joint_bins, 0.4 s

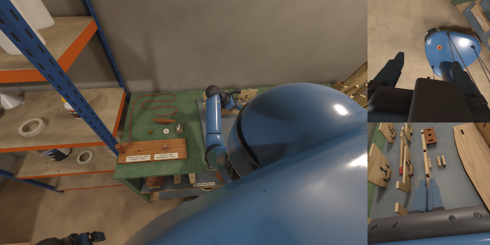R joints 39 19 96 -56 -100 -114, 336 -658 994, -45 -69 -57, -84 55 0, 5. L joints 19 -22 137 0 -115 -19, 271 281 874, 0 0 -100, 0 -100 0, 94. Torso joints 685. Base. Head -38 53. Camera 89 -46 1602, 47 -37 -80, -62 -79 0

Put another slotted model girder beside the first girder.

160 109 165 141 139 96 1 128 128 128 128 128 128 255 128 128 128 128 128 128
